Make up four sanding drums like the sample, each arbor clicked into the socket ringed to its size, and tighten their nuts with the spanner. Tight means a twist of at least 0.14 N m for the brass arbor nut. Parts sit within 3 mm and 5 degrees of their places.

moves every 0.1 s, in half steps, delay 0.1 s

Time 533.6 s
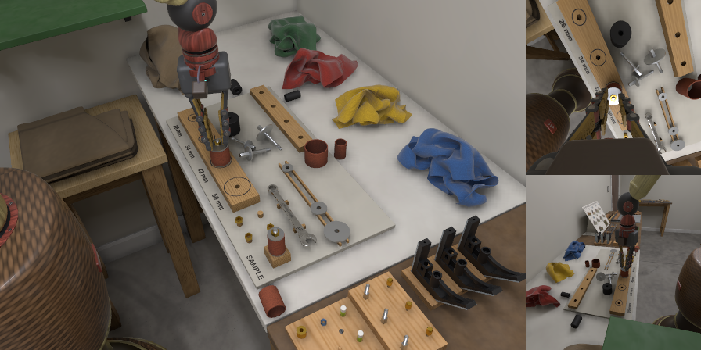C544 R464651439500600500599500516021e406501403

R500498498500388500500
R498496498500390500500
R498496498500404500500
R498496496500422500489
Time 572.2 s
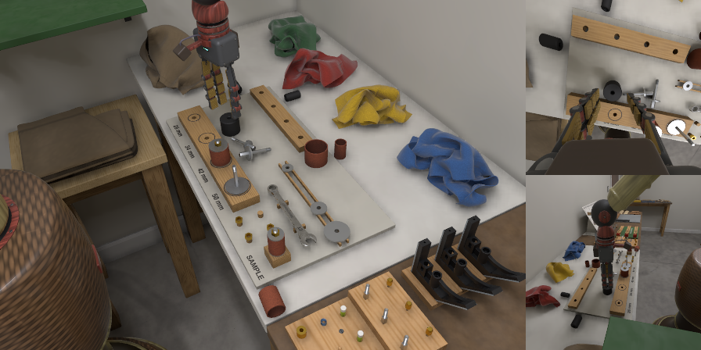C544 R467654471500600500565500424057e404522413

hold
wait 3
R498496496
hold
hold
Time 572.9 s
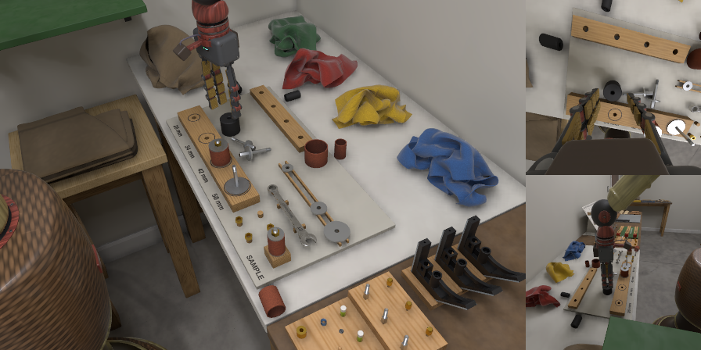C544 R467654471500600500565500424057e404522413

R498510500
R500524502
R500538502
R500542500
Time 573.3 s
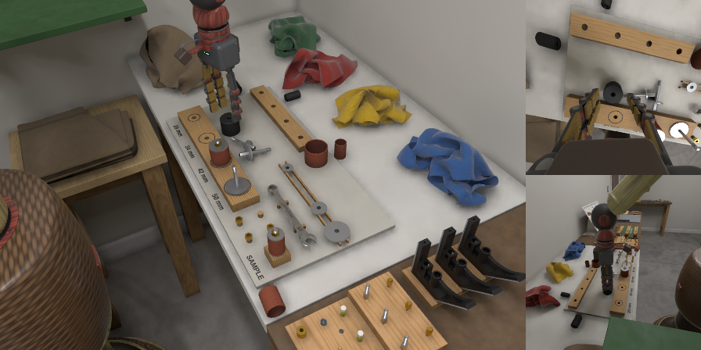C544 R467658471500600500565500424057e405524414

R498534498
R500520498
hold
R498498496
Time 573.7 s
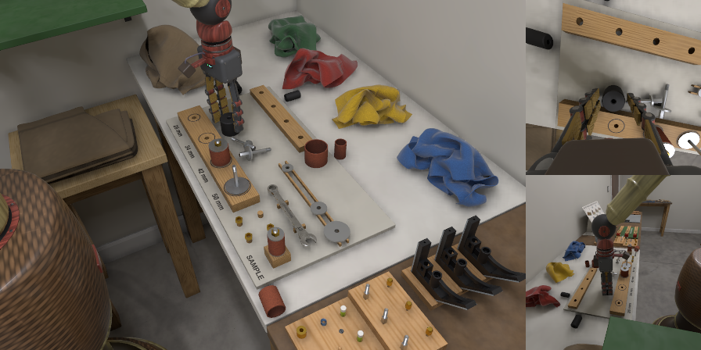C544 R467665471500600500565500424057e407527416

R498496496500500500480
hold
hold
hold
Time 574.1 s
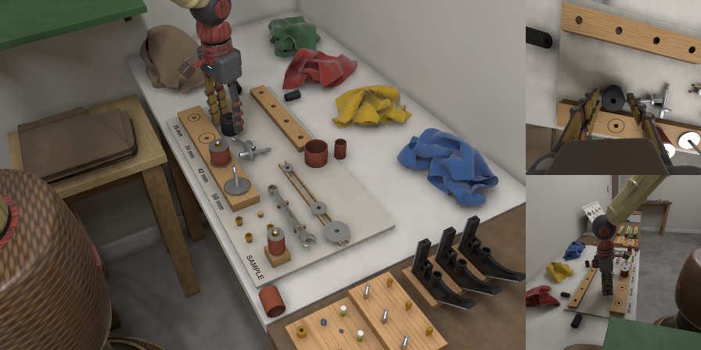C544 R467665471500600500565500424057e407527416

hold
hold
hold
hold
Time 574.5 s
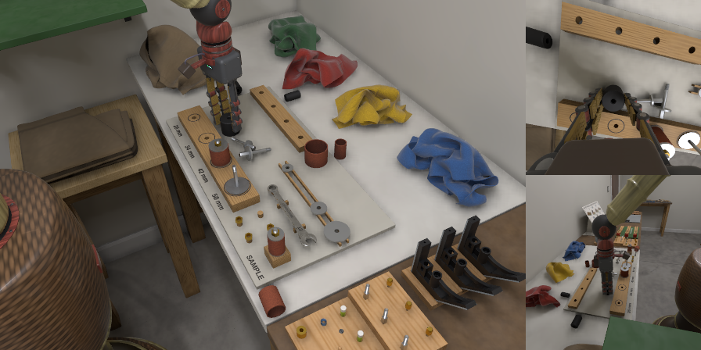C544 R467665471500600500565500424043e407527416

hold
R500496498500500500493
hold
hold
hold
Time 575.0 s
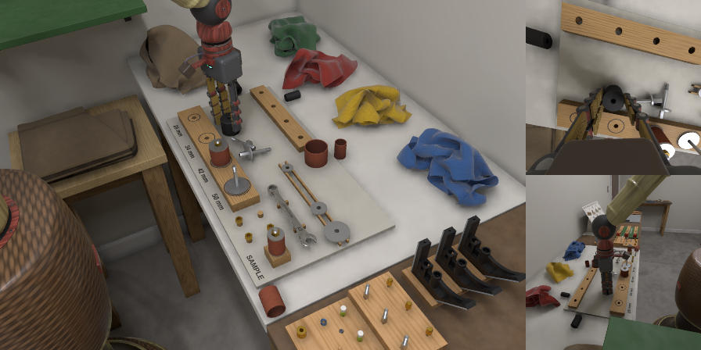C544 R467665471500600500565500424042e408527417

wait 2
R498486498
R498472494
R500452482500504500500
R502442464500508500500
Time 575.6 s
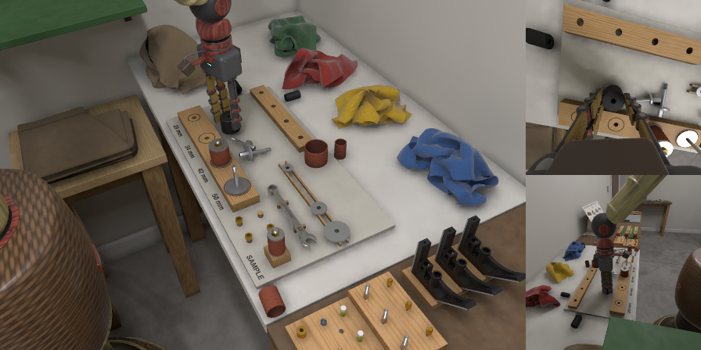C544 R467661471500600500565500424042e406525414

R506438440500512500500
R506442420500514500500
R508444410500516500500
R508448410498518500500
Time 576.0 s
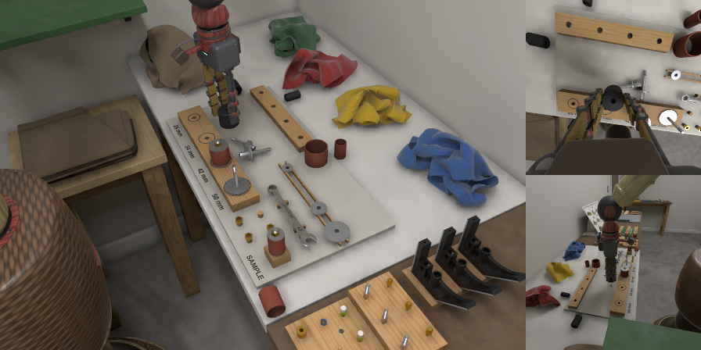C544 R469649458500600501557500418042e400516403

R511456408498520502500
R511466404498520502500
R511478398498520500500
R513486398498520500500
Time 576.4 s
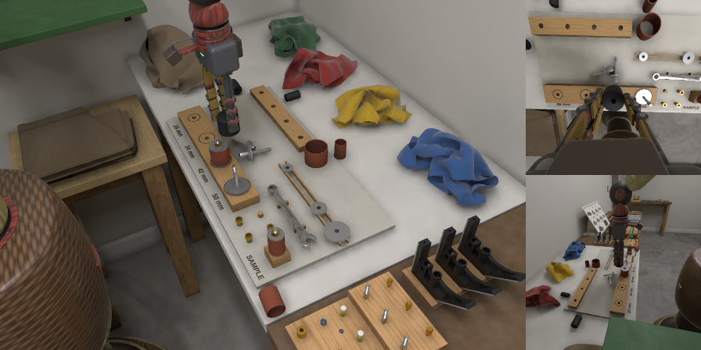C544 R471642441500600501547501412042e397512396

R511490406498518500500
R508492420498516500500
R504502446498510500500
R504510474
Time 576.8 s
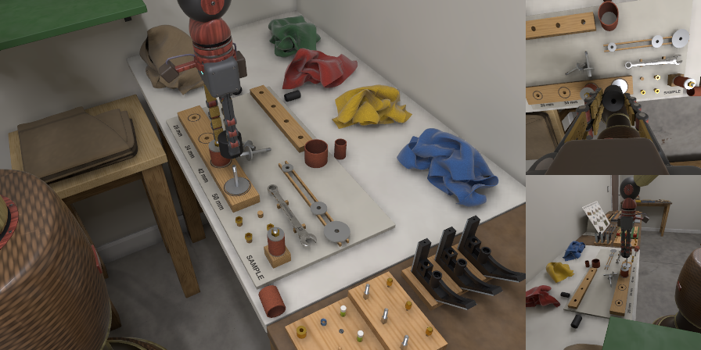C544 R473640422500600501535501406042e394509388

R500510490
hold
hold
R498496498
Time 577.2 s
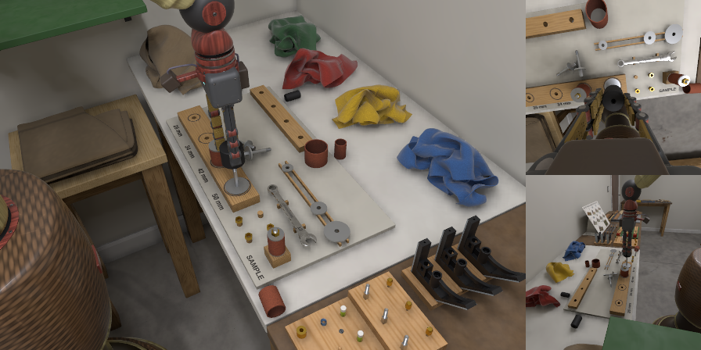C544 R473642418500600500533500406042e394510387

hold
hold
hold
hold
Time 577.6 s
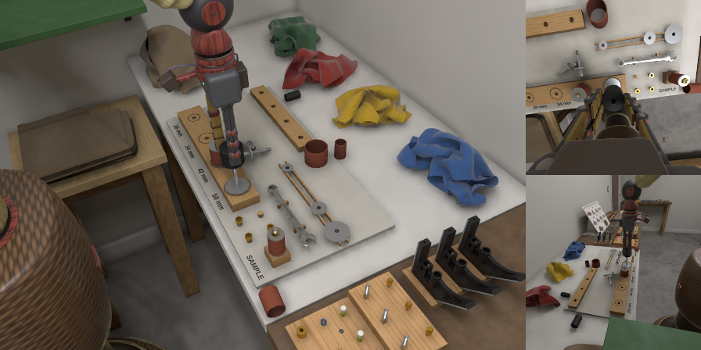C544 R473642418500600500533500406042e394510387

R498504500500502498500
R498512500
R498514500
R498512500
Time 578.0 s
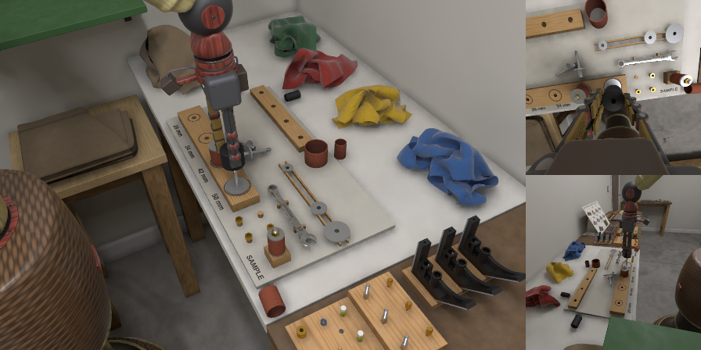C544 R473644419500600500532500405042e395510388

R498512500
R498510498
hold
hold
